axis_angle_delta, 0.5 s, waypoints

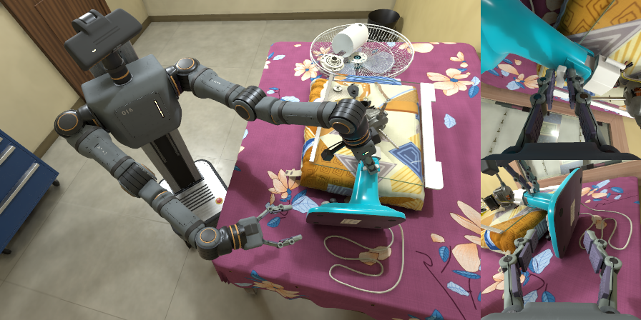R 713 205 144, 27 95 -18, 91 -31 -28, 70. L 710 490 170, 28 35 -89, -91 40 -12, 17. Camera 911 27 828, -55 21 -81, 52 85 -13

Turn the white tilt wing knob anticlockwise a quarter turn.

right position: 0.0 -0.1 0.0
left position: 0.1 -0.1 0.2; rotation: -0.62 -0.78 0.13 0.6; gripper: 2.8
